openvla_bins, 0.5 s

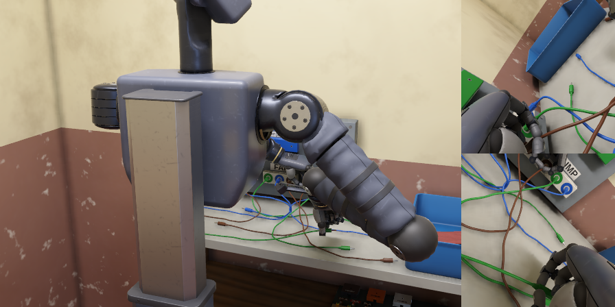R 262 226 1434, 11 96 27, 38 -29 88, 0, tips 17 40 104, 19 60 107, 6 45 62, -10 42 56, -22 42 51. L 255 112 1682, 42 84 35, -85 23 46, 0, tips 18 -39 106, 19 -52 108, 7 -45 63, -10 -42 56, -22 -42 51. Base. Camera 673, -2 -96 -28

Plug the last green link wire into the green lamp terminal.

128 128 128 128 128 128 0 128 128 128 128 128 128 128 128 128 128 128 128 128 128 128 123 124 117 128 128 128 25 126 154 142 123 100 142 127 129 136 128 130 135 128 129 132 128 128 128
